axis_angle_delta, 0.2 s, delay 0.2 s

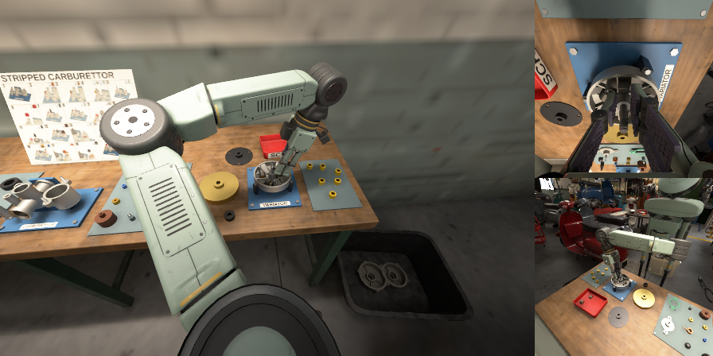R 653 -90 87, 0 32 -95, -100 -1 0, 18. Base. Head -5 46. Camera 236 -7 482, 69 -6 -72, -9 -100 0

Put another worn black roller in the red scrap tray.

position: 0.0 0.2 -0.7; rotation: 0.62 0.64 0.45 0.1
base: 0.0 0.0 0.0
